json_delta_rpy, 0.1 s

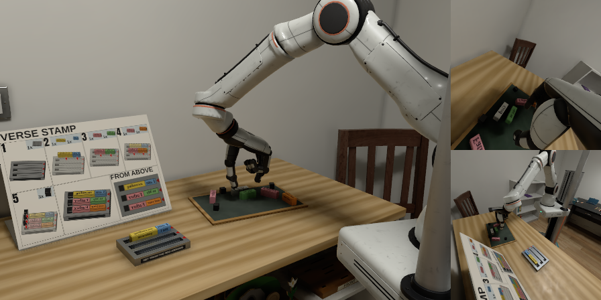R 625 246 83, 11 -4 -99, 24 -97 6, 37, tips 21 26 177, 22 107 178, 8 62 105, -14 57 94, -30 55 84. Camera -533 620 548, 92 -24 -29, -25 -97 2

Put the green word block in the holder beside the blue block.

{"arm": {"position": {"x": -0.2, "y": 0.4, "z": -0.6}, "rotation": {"roll": 0.0, "pitch": 0.0, "yaw": -0.3}}}
